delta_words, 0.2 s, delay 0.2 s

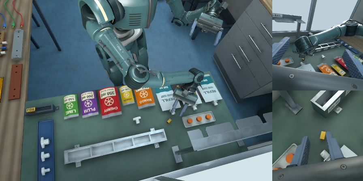R 275 781 259, -27 73 -63, -92 0 39, 34. L 358 537 545, -41 7 -91, -91 -2 41, 110. Base. Camera 879, 7 90 43, 100 -8 0

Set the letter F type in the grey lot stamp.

R right 5 down 18 cw 17 L right 0 B500500500
